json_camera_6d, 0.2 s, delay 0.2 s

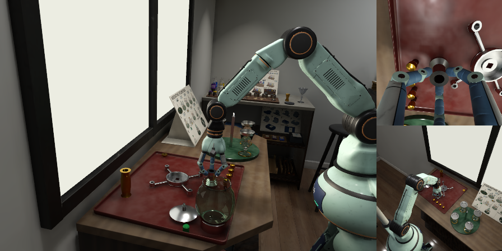R 92 181 1076, -5 95 30, -80 -22 56, 33, tips 0 -24 146, 20 12 146, -21 13 146. Base. Camera 562, 4 -95 -31
{"arm": {"position": [0.092, 0.181, 1.076], "rotation": [-0.600, 0.216, -0.771, -0.799, -0.221, 0.559], "gripper": 0.033, "thumb": [0.000, -0.024, 0.146], "index": [0.020, 0.012, 0.146], "middle": [-0.021, 0.013, 0.146]}, "base": [0.000, 0.000, 0.000]}

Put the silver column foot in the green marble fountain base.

{"arm": {"position": [0.092, 0.181, 1.076], "rotation": [-0.600, 0.215, -0.771, -0.799, -0.222, 0.559], "gripper": 0.024, "thumb": [0.000, -0.017, 0.144], "index": [0.014, 0.007, 0.144], "middle": [-0.016, 0.009, 0.144]}, "base": [0.000, 0.000, 0.000]}
